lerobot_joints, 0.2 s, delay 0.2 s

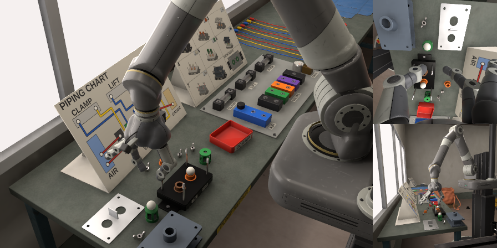R joints -23 26 -6 124 -3 34 9, 479 135 918, 1 0 -100, 100 -9 1, 38, tips 0 -32 176, 30 122 160, 0 30 178, -30 124 158. Torso joints 801. Camera 7 796 1671, 39 -70 -60, -88 -48 0
{"j1.pos": -22.8, "j2.pos": 26.5, "j3.pos": -5.7, "j4.pos": 123.6, "j5.pos": -3.4, "j6.pos": 34.4, "j7.pos": 9.3, "grip.pos": 25, "thumb_x.pos": 0.0, "thumb_y.pos": -31.9, "thumb_z.pos": 176.2, "index_x.pos": 30.3, "index_y.pos": 121.9, "index_z.pos": 159.6, "middle_x.pos": 0.0, "middle_y.pos": 29.6, "middle_z.pos": 178.5, "ring_x.pos": -30.3, "ring_y.pos": 124.1, "ring_z.pos": 157.5, "t1.pos": 801.0}

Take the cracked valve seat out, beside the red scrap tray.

{"j1.pos": -15.2, "j2.pos": 27.2, "j3.pos": -4.6, "j4.pos": 133.7, "j5.pos": 0.7, "j6.pos": 22.4, "j7.pos": 4.5, "grip.pos": 25, "thumb_x.pos": 0.0, "thumb_y.pos": -32.3, "thumb_z.pos": 176.2, "index_x.pos": 30.3, "index_y.pos": 124.7, "index_z.pos": 157.1, "middle_x.pos": 0.0, "middle_y.pos": 29.4, "middle_z.pos": 178.4, "ring_x.pos": -30.3, "ring_y.pos": 123.6, "ring_z.pos": 157.4, "t1.pos": 801.0}
